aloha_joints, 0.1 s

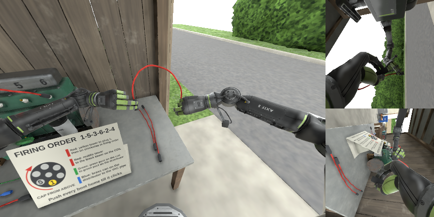R joints 82 54 -84 103 -48 38 73, 509 -82 308, 60 46 -65, -48 86 17, 13, tips 15 32 124, 24 61 125, 5 59 125, -10 43 56, -22 42 51. L joints 81 58 -87 90 0 67 32, 468 124 378, 35 -88 -33, 70 48 -52, 13, tips 15 -34 124, 24 -62 125, 6 -62 125, -10 -43 56, -22 -42 51. Torso joints 398. Base. Head 0 41. Camera 107 0 675, 75 0 -66, 0 -100 0
[1.409, 1.019, -1.518, 1.566, 0.007, 1.175, 0.550, 0.14, 0.015, -0.034, 0.124, 0.024, -0.062, 0.125, 0.006, -0.062, 0.125, -0.010, -0.043, 0.056, -0.022, -0.042, 0.051, 1.428, 0.947, -1.467, 1.795, -0.842, 0.663, 1.267, 0.13, 0.015, 0.032, 0.124, 0.024, 0.061, 0.125, 0.005, 0.059, 0.125, -0.010, 0.043, 0.056, -0.022, 0.042, 0.051, 0.398, 0.000, 0.000, 0.000, 0.000, 0.720]

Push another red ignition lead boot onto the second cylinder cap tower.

[1.391, 1.068, -1.485, 1.632, -0.029, 1.106, 0.432, 0.00, 0.017, -0.061, 0.113, 0.022, -0.049, 0.121, 0.005, -0.048, 0.119, -0.010, -0.042, 0.056, -0.021, -0.042, 0.051, 1.492, 0.970, -1.492, 1.836, -0.897, 0.637, 1.351, 0.00, 0.017, 0.060, 0.112, 0.022, 0.048, 0.120, 0.005, 0.045, 0.118, -0.011, 0.043, 0.056, -0.022, 0.042, 0.051, 0.398, 0.000, 0.000, 0.000, 0.000, 0.721]
